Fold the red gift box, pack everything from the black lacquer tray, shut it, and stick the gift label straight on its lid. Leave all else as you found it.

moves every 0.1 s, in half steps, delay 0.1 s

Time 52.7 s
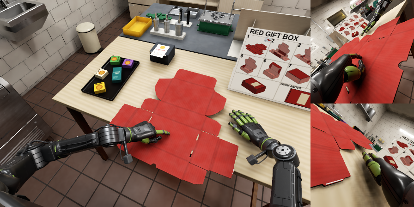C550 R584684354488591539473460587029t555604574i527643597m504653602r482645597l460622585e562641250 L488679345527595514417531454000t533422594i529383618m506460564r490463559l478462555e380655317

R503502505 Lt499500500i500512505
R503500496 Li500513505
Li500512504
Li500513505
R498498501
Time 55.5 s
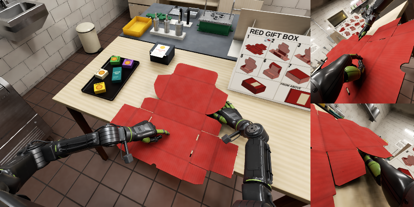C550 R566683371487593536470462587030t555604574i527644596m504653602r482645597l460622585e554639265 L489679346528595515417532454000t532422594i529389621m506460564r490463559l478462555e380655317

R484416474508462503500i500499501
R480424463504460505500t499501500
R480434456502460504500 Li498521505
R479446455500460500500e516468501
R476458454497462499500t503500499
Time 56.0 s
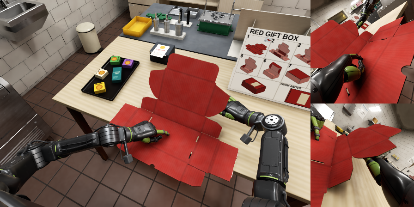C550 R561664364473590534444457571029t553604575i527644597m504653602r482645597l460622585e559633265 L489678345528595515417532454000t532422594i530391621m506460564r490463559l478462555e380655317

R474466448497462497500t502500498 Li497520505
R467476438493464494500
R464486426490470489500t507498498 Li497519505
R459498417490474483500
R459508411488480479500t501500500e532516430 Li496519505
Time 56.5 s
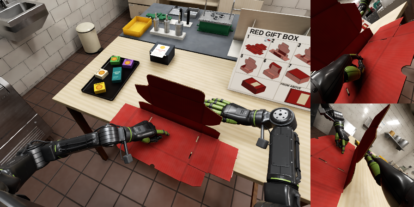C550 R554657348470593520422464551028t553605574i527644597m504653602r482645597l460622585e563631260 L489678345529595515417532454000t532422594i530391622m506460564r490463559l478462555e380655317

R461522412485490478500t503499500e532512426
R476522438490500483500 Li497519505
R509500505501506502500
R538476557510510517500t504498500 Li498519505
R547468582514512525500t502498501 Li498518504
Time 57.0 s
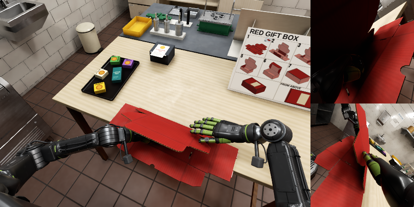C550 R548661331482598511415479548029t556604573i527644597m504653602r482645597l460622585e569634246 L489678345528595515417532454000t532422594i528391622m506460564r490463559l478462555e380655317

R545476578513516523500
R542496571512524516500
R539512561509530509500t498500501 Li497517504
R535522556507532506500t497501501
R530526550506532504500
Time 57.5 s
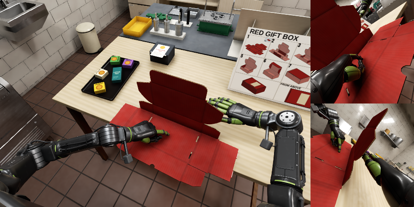C550 R560657352468591525430459559031t557603574i527644597m504653602r482645597l460622585e563630261 L489678345529595515417532454000t532422594i529391622m506460564r490463559l478462555e380655317

R520530539504528500500t501500500 Li497517504
R517530527502524499500t500501500
R525526515501522497500t501500499
R542520496498518496500 Li497516504
R570510470497512497500
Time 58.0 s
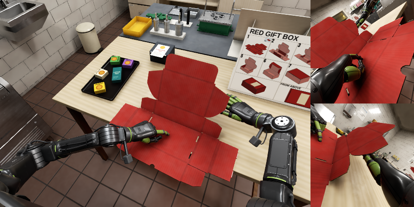C550 R567664362474590535447456573030t556603575i527644597m504653602r482645597l460622585e560632263 L489678345529595515417532454000t532422594i529391621m506460564r490463559l478462555e380655317

R580494445497508497500
R561480423495508494500t498501500e546502423
R531470411492508493500
R501462407490508493500t501500500
R484458408491508495500t501500500
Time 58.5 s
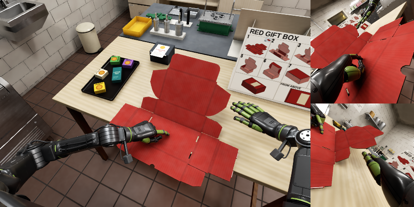C550 R583663346481593533452462579029t555604574i527644597m504653602r482645597l460622585e569632248 L489678345528595515417532454000t532422594i528391621m506460564r490463559l478462555e380655317

R474454402489508494500
R473450395489510494500e530460376
R479464426492506497500t501499500 Li498516505
R488486470
Rt499500500
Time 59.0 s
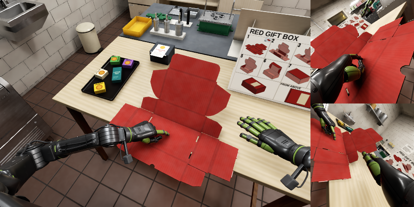C550 R578653320488596526458472586030t556604574i527644597m504653602r482645597l460622585e577627218 L489678345528595515417532454000t532422594i528390621m506460564r490463559l478462555e380655317

Li499517505
Li499516504
R498498501
hold
R497498503
Li498516504
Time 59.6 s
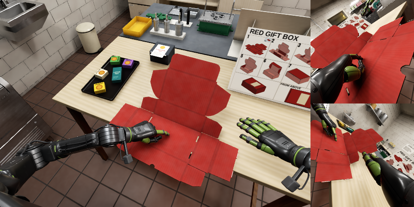C550 R578653319487596525457472586030t555604574i527644597m504653602r482645597l460622585e577626217 L489679345528595515417532454000t532422594i529390621m506460564r490463559l478462555e380655317

hold
hold
Rt500500501i500499501m500500501
Rt501496505i501493507m500487511r500495506l500500501
Rt497489512i502483516m500431524r502459523l501487512 Li497516504
Rt490483516i502477518m501393493r506409510l509441517
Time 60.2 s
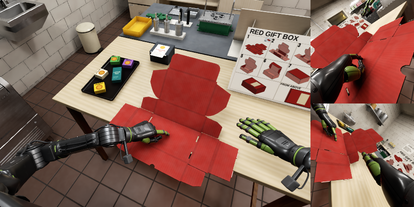C550 R578653320487596525457472586026t555602577i527640601m504646609r482642601l460623585e577627218 L489679345528595515417532454000t532422594i529390621m506460564r490463559l478462555e380655317

Rt480479515i501475517m501406450r508400464l516416488
Rt480486509m501451443r506433442l515432459
Rt488492503i500491505r502479454l510471453
Rt496497500i500495502r500499484l505497478 Li498515505
Rt500497501m500501495r500500494l501500494
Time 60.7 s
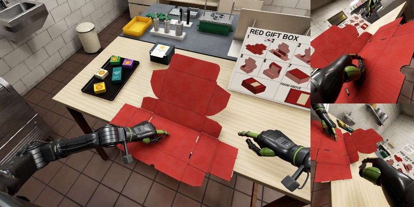C550 R578653320487596525457472586000t533581594i529612621m505539569r490536565l477537559e577627218 L489679345528595515417532454000t532422594i528390621m506460564r490463559l478462555e380655317

R480502494r500501495l501500497 L492512502496500511500
R433508478t500498501l500501497 L493492503496504511500
R392514466499498498500l500500498 L494480507497510512500
R376514461r500501499l500500499 L497484512498522514500i498514503
R373514460502498499500t499500500 L501492517500530513500i499506501
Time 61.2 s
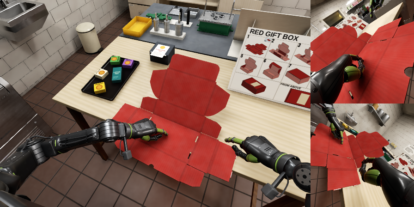C550 R562656315488596524457473586000t533578595i529610622m505540564r490537559l478537555e577625211 L489676346524596512413527459000t532422594i527400625m506460564r490463559l478462555e380652320

R375516459503496501500 L502494519499534512500i500502500
R376518461 L503494521499534512500i500500499
R377520462 L504496522499534512500i501498499
R381528463503498503500 L506496522498534510500
R389546465512502508500 L505494520498534510500i500498499
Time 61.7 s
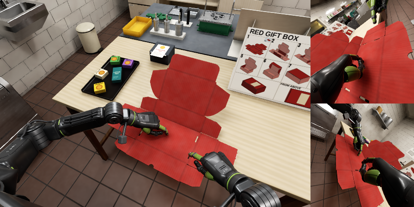C550 R529661304487596525455472585000t532578595i529610622m505540564r490538559l478537554e576624203 L490674351517598504402518490000t532422594i528402624m506460564r490463559l478462555e384641330

R400560469520506510500 L507494519499534512500i500497499
R404570470526506512500 L508494518501536511500i500496499
R410576473527508512500 L508494516500534509500
R422582479525514511500 L507498515500532509500i500496499
R440584490521520508500 L501506513501524506500i500493498
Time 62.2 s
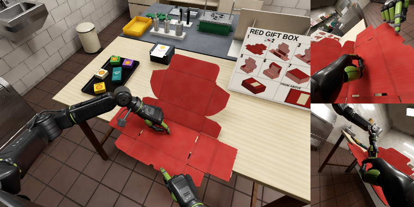C550 R502679298479587545464451579000t532578595i529610622m505540564r490538559l478537554e562644193 L492673355509600498403509522000t532422594i528397623m506460564r490463559l478462555e394635336

R466582507515522504500 L494524505500512504500i500493498
R488572526510522502500 L489536501501504502500i500494498
R513554547504516500500 L492534497i500497499
R524534551 Li501500501
R519514531500502500500 Li502500501
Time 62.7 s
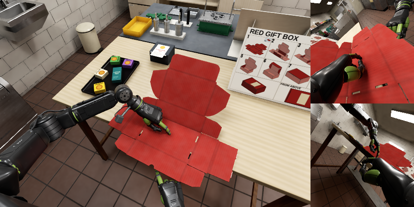C550 R498696305485581557479441578000t532578595i529610621m505540564r490538559l478537554e534663185 L491675357511599497405511530000t532422594i528385619m506460564r490463559l478462555e397635336

L502522495502500510500i502502502
Li501507503
L499518494i500509504
Li500512505
Li500513506
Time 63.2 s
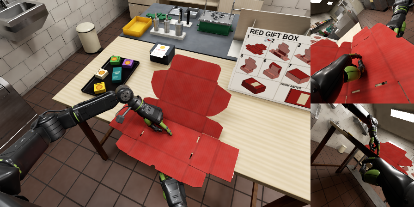C550 R499697307485581557480441578000t532578595i529610621m505540564r490538559l478537554e534665189 L492676357511599496405511530000t532422594i529381618m506460564r490463559l478462555e397636336

R504500500 Li500514506
Li500515506
R502500499
Li501516506
R500500500 Li500516506
R500498500 Li500517506
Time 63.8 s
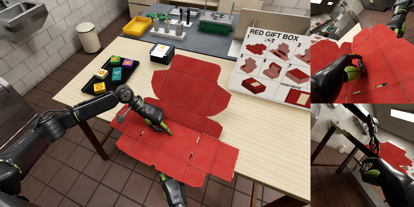C550 R500698307485581557480441578000t532578595i529610621m505540564r490538559l478537554e534664189 L492675357511599496405512530000t532422594i529384619m506460564r490463559l478462555e398636336

R498474496 Li500518506
R496442491 Li500519506
R497424493497500499500 Li500520506
R500420500495500498500 Li500519506
R509422515490500498500 Li500520506
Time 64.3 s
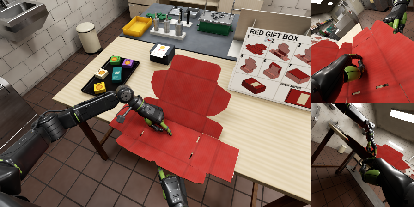C550 R499686305485581556480442579000t532578595i529610621m505540564r490538559l478537554e536663187 L492675356511599496405512530000t532422594i529386620m506460564r490463559l478462555e398636336

R516426530483498497500 Li500521506
R525432544478492495500
R531440552475486494500l500501501 Li500522506
R535456556472484491500 Li499523506
R535468556469484490500 Li499523506
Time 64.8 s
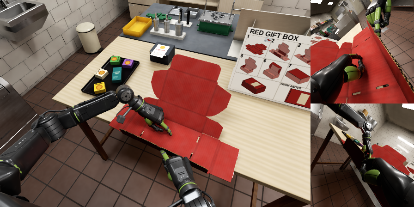C550 R505670313487590540472457586000t532578595i530606623m505540564r490538559l478537554e550661206 L493675356511599496405512530000t532422594i529387620m506460564r490463559l478462555e398636336

R530478550473486490500i498505498 Li499524506
R521486536481490493500i498506498 Li499524506
R500498500497500499500i497507498 Li499525506
R480508461514510507500i497507498
R477512436519510509500i496506498 Li498526506
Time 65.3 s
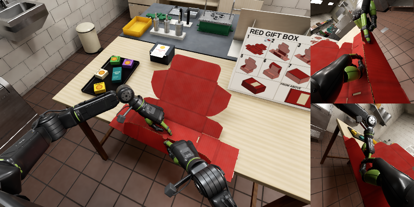C550 R509666318489596527463471588000t532578595i530609622m505540564r490538559l478538555e559654225 L493675356511599496405512530000t532422594i530388620m506460564r490463559l478462555e398636336

R486512427516504506500
R518502425507492501500 Li498526506
R551492425499480498500i501497501l500499499 Li498526506
R578490435495478498500 Li498527506
R589494445496484500500i502496501
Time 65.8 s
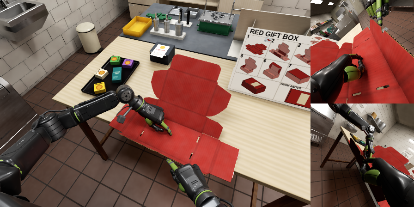C550 R513667299484593534459462583000t532578595i527612620m505540564r490538559l478538554e566643199 L493675356512599496405512530000t532422594i529389621m506460564r490463559l478462555e398636336

R578496464497492499500
R553498477499496498500
R539500484498496501500 Li498526505
R539500484497496499500
R536500483
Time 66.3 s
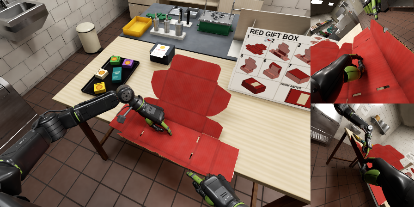C550 R530667290482593531454464581000t532578595i529609621m505540564r490538559l478537554e576608191 L493675356512599496405512530000t532422594i529390621m506460564r490463559l478462555e398636336

R538500482499496498500
R540500481497496499500
R541498483497496499500
R540498481499496498500 Li498527505
R538500482500496500500
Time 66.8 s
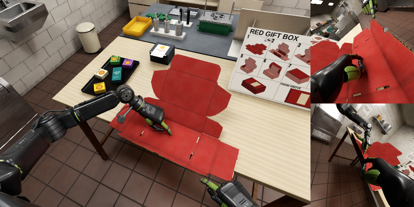C550 R542667285482594529451466580000t532578595i529609621m505540564r490538559l478537554e576594190 L493675356512599496405512530000t532422594i529390621m506460564r490463559l478462555e398636336

R524500489
R507498497
hold
hold
hold
hold
